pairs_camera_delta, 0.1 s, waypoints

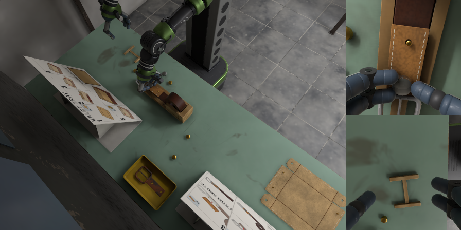R -249 -394 1020, 7 37 93, 69 -69 22, 69, tips 0 -43 145, 12 42 146, -12 42 146. L -102 -132 1005, 7 37 93, -63 74 -24, 15, tips 0 17 129, 12 -14 131, -12 -16 131. Base. Camera 903, -6 -38 -92

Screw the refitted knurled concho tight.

R: position x=-1 y=+0 z=+0 grip=+1 thumb thumb_x=+0 thumb_y=+0 thumb_z=+0 index index_x=+0 index_y=+1 index_z=+0 middle middle_x=+0 middle_y=+0 middle_z=+0 | L: position x=+0 y=-1 z=-2 rotation rx=-1.5 ry=-8.3 rz=-20.1 grip=+8 thumb thumb_x=+0 thumb_y=+5 thumb_z=+0 index index_x=+0 index_y=-6 index_z=+0 middle middle_x=+0 middle_y=-5 middle_z=+0 | base forward=+0 left=+0 turn_left=+0.0
